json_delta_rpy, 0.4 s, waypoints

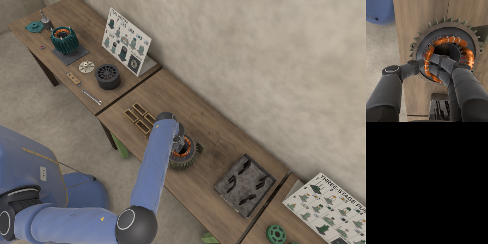R 764 -190 166, 0 0 -100, 95 32 0, 9, tips 0 -16 176, 15 15 178, -15 15 178. Base. Camera 515 -570 1360, 28 38 -88, 88 -46 8

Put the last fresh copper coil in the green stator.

{"arm": {"position": {"x": 0.5, "y": -0.9, "z": -13.3}, "rotation": {"roll": 0.0, "pitch": -0.2, "yaw": 0.0}, "grip": 0.00, "thumb": {"thumb_x": 0.0, "thumb_y": 4.0, "thumb_z": -2.0}, "index": {"index_x": 0.0, "index_y": -4.5, "index_z": -1.5}, "middle": {"middle_x": 0.0, "middle_y": -4.7, "middle_z": -1.7}}, "base": {"forward": 0.0, "left": 0.1, "turn_left": 0.0}}
